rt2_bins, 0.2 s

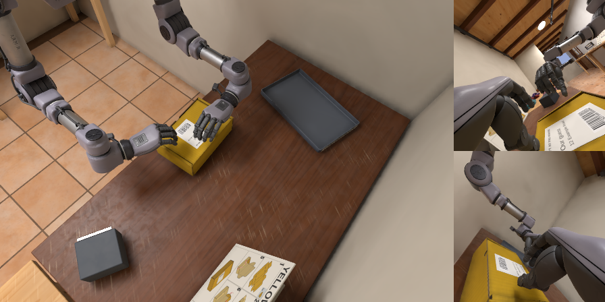R 429 -81 929, 22 66 -72, 22 68 70, 25, tips 15 21 126, 22 62 126, 5 61 126, -12 61 121, -31 62 109. L 504 -1 932, 9 -70 -71, -9 70 -70, 49, tips 5 -5 124, 22 -69 125, 5 -69 125, -13 -70 121, -33 -70 109. Base. Camera 890 -363 1769, -29 39 -87, 75 66 5

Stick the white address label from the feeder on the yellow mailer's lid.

0 128 128 128 128 128 128 216 128 132 127 128 128 128 128 128 128 128 128 128 128 128 128 128 128 128 128 128 128 166 134 117 128 128 128 128 128 128 128 128 128 128 128 128 128 128 128 128
